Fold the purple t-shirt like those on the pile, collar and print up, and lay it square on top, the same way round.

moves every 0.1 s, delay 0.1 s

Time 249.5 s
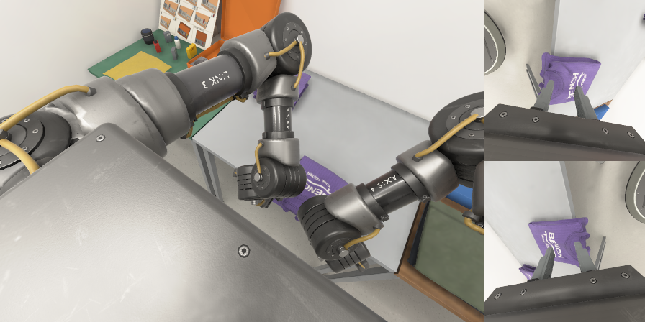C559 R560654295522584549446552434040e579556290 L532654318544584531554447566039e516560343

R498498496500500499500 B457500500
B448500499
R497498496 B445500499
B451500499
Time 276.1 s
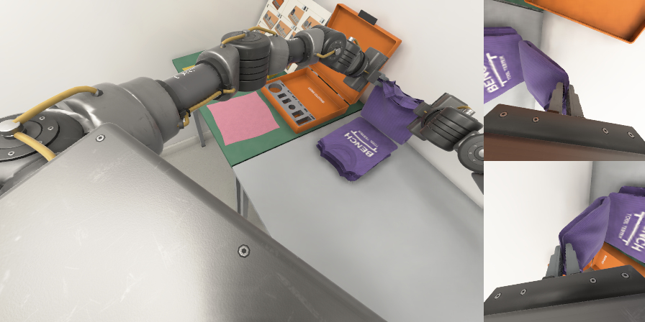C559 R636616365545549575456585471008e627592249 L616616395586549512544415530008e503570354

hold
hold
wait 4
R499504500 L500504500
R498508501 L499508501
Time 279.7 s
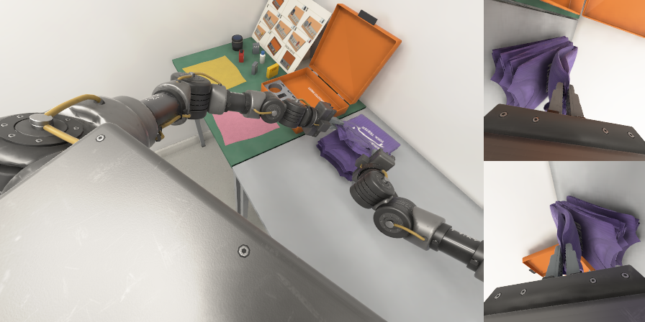C559 R608648346549540577464590476008e624596249 L588649376590541515537410524008e467598357

R494516496501500497500 L494516496501500498500
R495516496 L495515496501500498500
R495516497501500499500 L496515497501500498500
R497514498501500498500e491504507 L497513497501500498500
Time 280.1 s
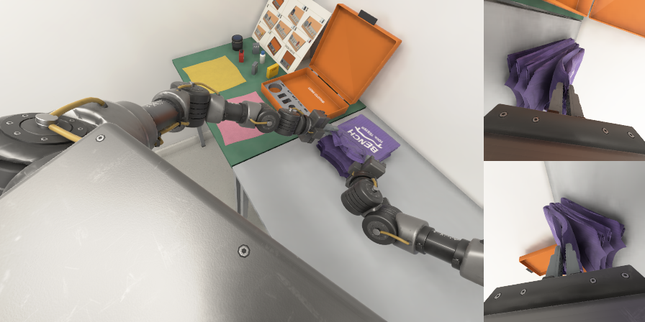C559 R606655345550538578466591477008e620599251 L586655375591538516534409523008e466603354

R498510498 L497511498
R499507499501500499500 L498508499501500499500
R499504499
L500501499
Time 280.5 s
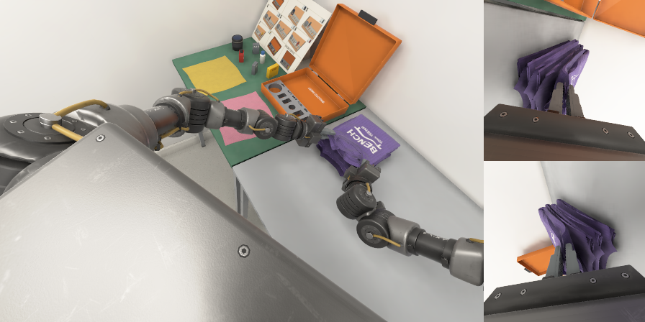C559 R605658344550536578468592478008e618600253 L585659374592537516533408522008e466605352

hold
hold
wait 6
R500501500 L501501500
R501503501 L502502501
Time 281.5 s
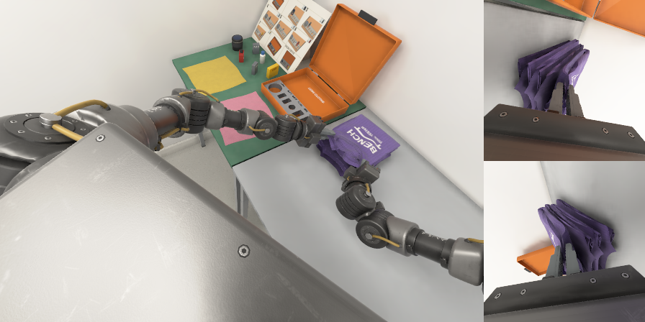C559 R605659344550536578468592478008e618600253 L585659374592537516533408522008e466605352

R502504502501500499500 L502504501501500499500
R503504502 L502504502
R503504502501500498500 L502504502501500498500
R503504502 L503503503501500498500
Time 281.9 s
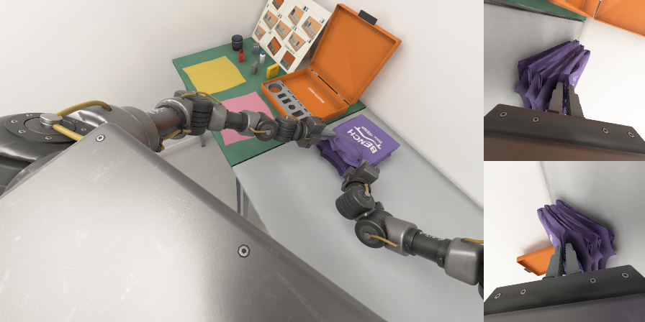C559 R606660345551535579469593479008e616601253 L586660375592535516532407521008e467606351

R502503502501500498500 L503503502
R502502501 L502502502501500499500
hold
hold
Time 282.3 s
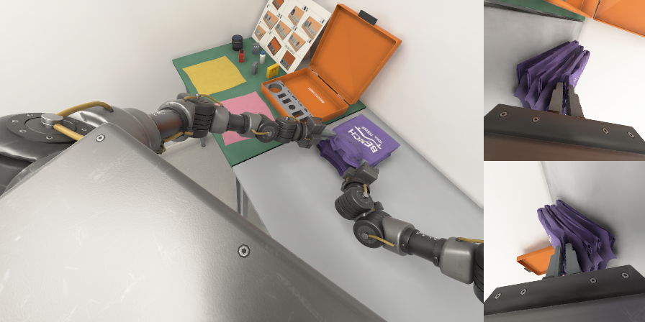C559 R607661346551533579470593480008e615602254 L587661376593534516530407520008e469607350

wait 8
R500500500 L500499500
R499499499501500499500 L499499499501500499500
R497499498 L497499498
R496499497501500498500 L496500496501500499500
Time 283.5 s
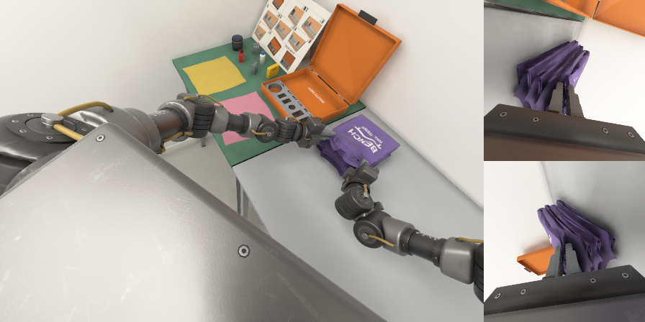C559 R607661345552532579471594481008e615602254 L587661375593533517530407519008e468608350

R496499497 L496499497501500498500
R496500497 L497499497
R497500498501501499500e496506499 L497499498
R498500498e495508498 L498500498
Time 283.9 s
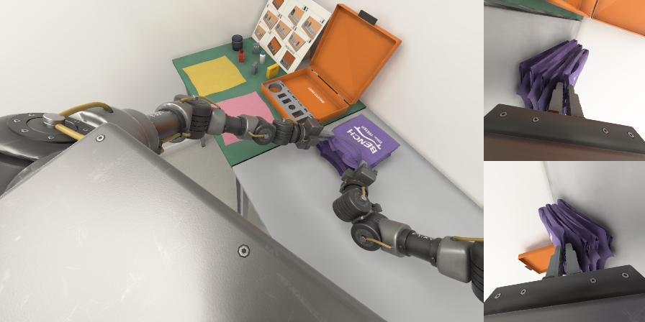C559 R605660344552531580472594481008e614602255 L585660374593531517528406518008e466608350

L499500499501500499500
R500499500 L500500499
hold
hold
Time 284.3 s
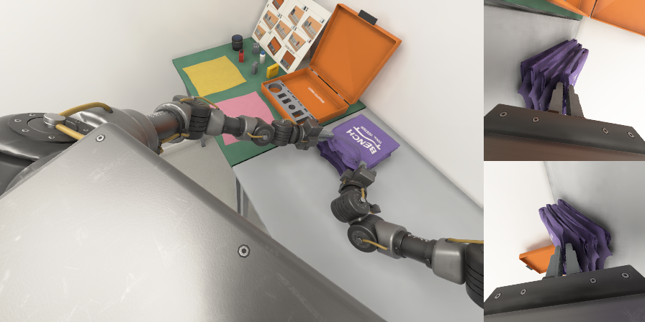C559 R605660344553530579473595482008e613603255 L585660374594531517528406518008e466609349

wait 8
R500500500500500500517 L500500500500500500517
hold
hold
hold
L500500500
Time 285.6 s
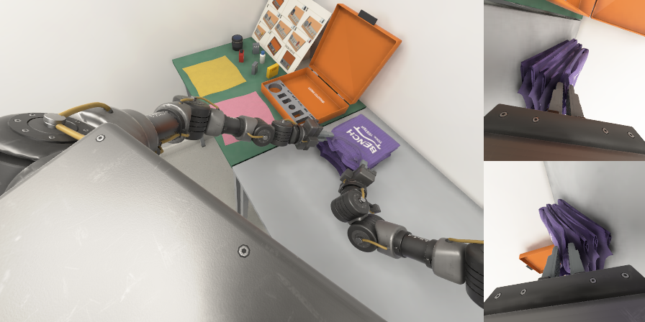C559 R605660344553530579473595483024e613603255 L585660374594531517528406518008e466609350

hold
hold
hold
hold
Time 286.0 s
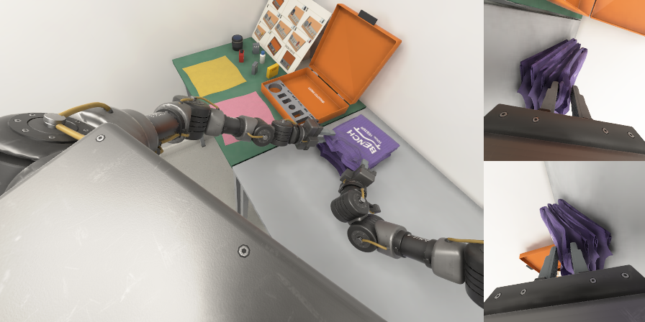C559 R605660344553530579473595482025e613603255 L585660374594530517527405518025e466609350

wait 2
R499500498 L498500500
R498499497 L496499500
R496498494 L493498499
R495497493e500502498 L492497499
R494496492e499504497 L490496498e490495505
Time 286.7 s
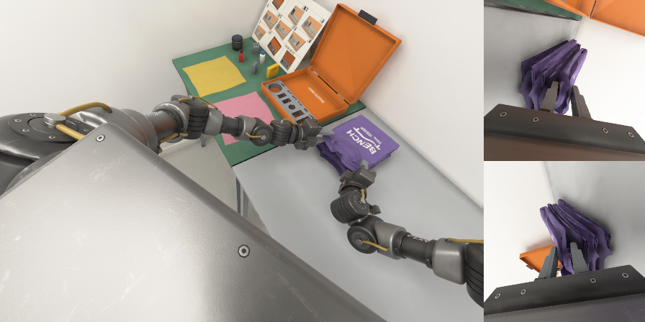C559 R604660342553530579473595482025e613603255 L583660373594531517528406518025e463608350

R494497491e498504497 L489496498
R493497490e497504499 L488496497
R492497489e496505499 L488497497
R493497489e496505500 L487497498
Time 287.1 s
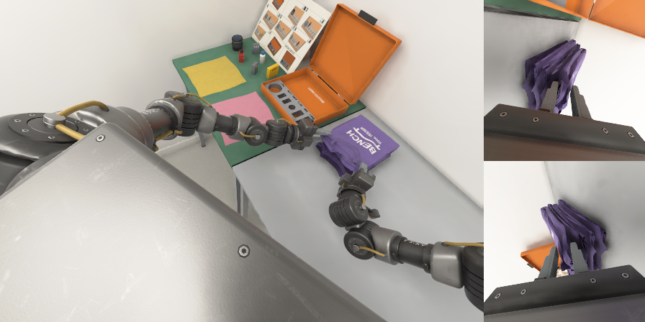C559 R601659338553531579472594482025e612605254 L578659373594531517528406518025e458607352

R492496489e495506499 L487496498
R491497489e494513492 L486497498
R492496489e493520484 L487496497
R494497490e494523479 L489497497
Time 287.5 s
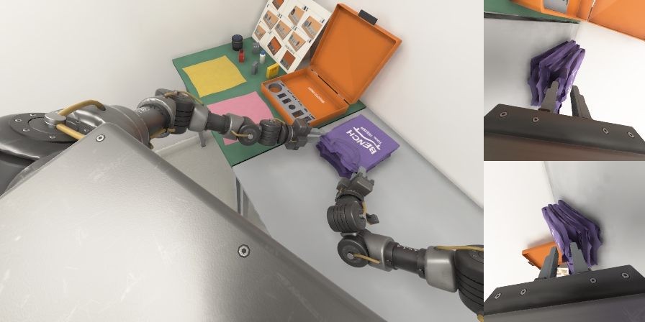C559 R598657334552531579472594482025e610610251 L573657372594531518528406518025e452606353

R497497492e494522478 L492497498
Re496515485
hold
L500500500
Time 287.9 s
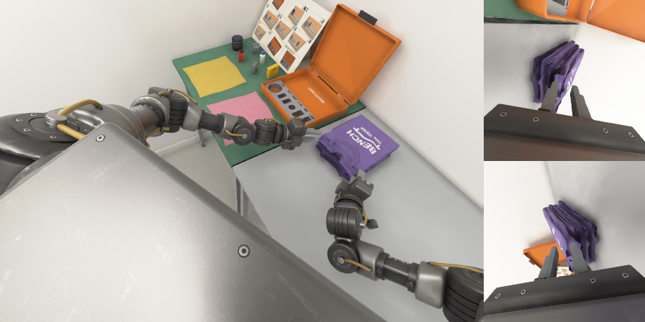C559 R597656331553531579472594482025e609616245 L570656371594531517528405518025e450605353

R500500500
hold
R499499499500499500540 L500499499499500500540
R500495497499498502540e506500493 L498495500498500502540
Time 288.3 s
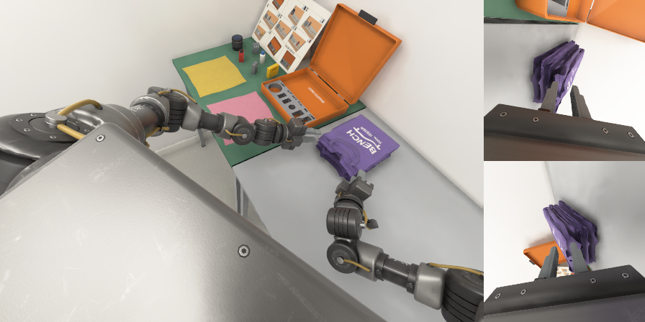C559 R597656331553530579473595482025e609616245 L570656371594531517528406518025e450605353

R500490495499498504540e511500486 L496490501498501503540
R500484491499497506540e516499480 L494483501497501505539
R500481489498496508536e520496477 L493480500495501506500
R500478489498495508500e523494475 L492478501495501507500
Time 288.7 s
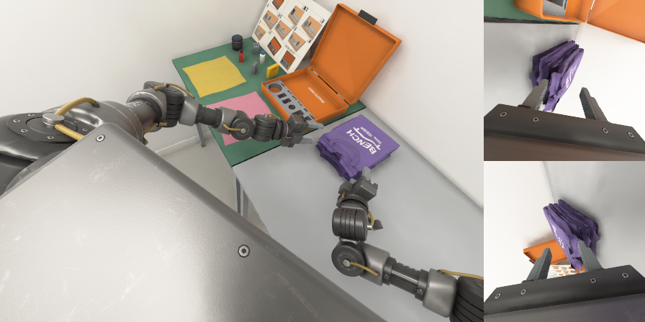C559 R596652329548535581468592479066e614615238 L569652371592536515532408521076e447599357

R500477489498495508500e523493475 L492478501495501507500
R500478489498495509500e524488477 L492478501495502507500
R500478489498495509500e527482480 L492478501494502507500
R500478490498495508500 L492478501494502507500
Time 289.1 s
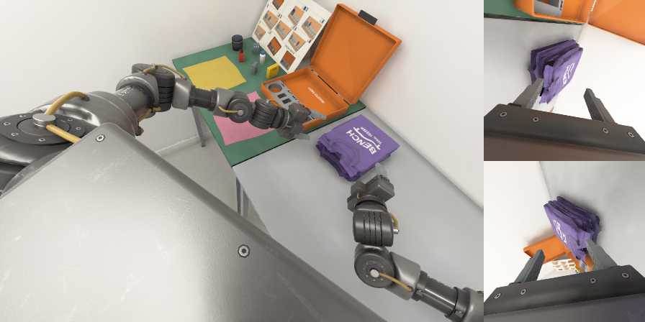C559 R597643324538543582458587474081e624611229 L565643372589545511541413527079e444590362

R500479489498495508500 L492478500495501507500
R500478489498495509500 L492478501495501507500
R499478488498495509500 L492479501495501506500
R500479489498495508500e527464481 L493480501495502506500
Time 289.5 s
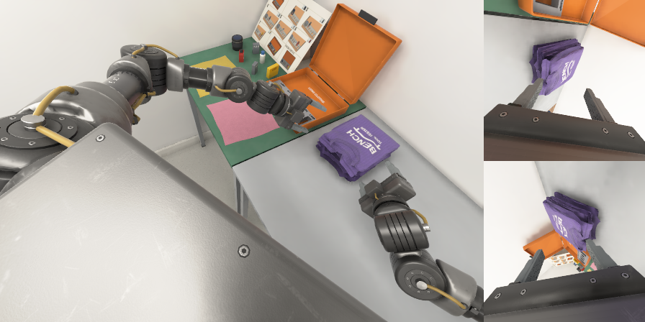C559 R597634320527549583450581469081e635600220 L562634372584554506549420533079e442580366

R500483490498495507500e523464488 L494483501495502506500
R500488492498496506500e517469495 L495486501496501504500
R500492494498498505500 L496490501497500503500
R500496497 L498495500
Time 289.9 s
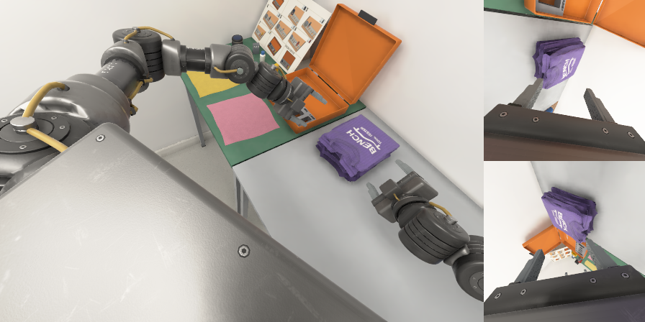C559 R596627317518552583445576464081e642588217 L559628373580560501555425537079e442574367

L500497500
hold
hold
hold
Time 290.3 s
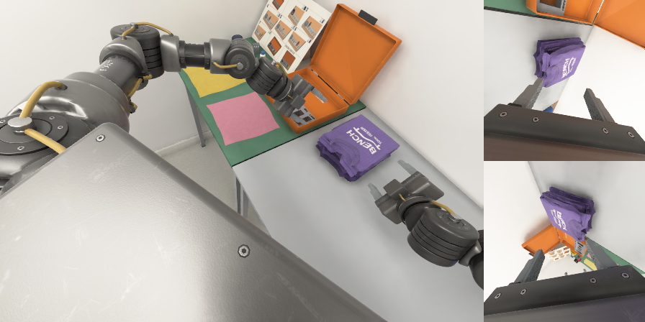C559 R597627316517553583444574463081e643587217 L559627373580560501556426537079e442574368

hold
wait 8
R500500499
hold
hold
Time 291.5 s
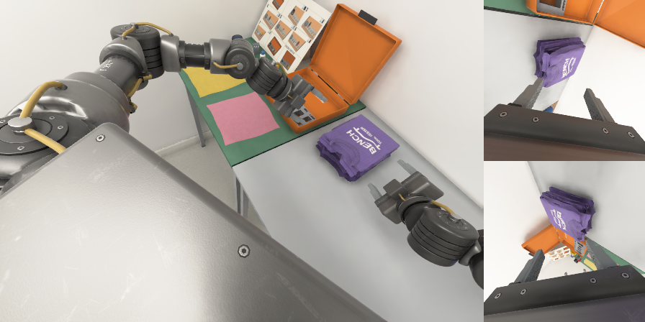C559 R597627316517553583444574463081e643587217 L559627373580560501556426537079e442574367

done
